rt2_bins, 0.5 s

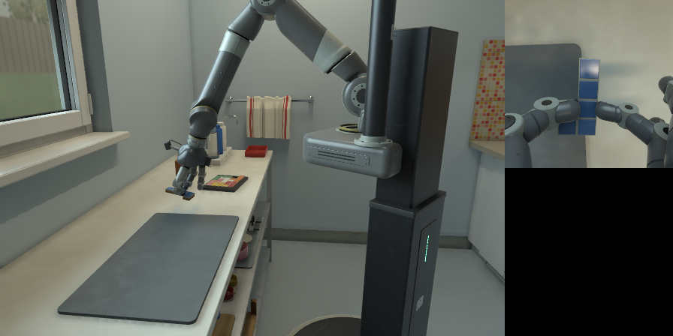R 536 329 89, 28 18 -94, 55 -84 0, 16, tips 0 -22 158, 30 94 176, 0 18 160, -30 96 176. Camera -468 965 479, 69 -67 -26, -70 -72 -1

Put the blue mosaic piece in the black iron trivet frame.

0 172 44 132 120 119 122 252 128 128 128 128 128 128 128 128 128 128 127 128
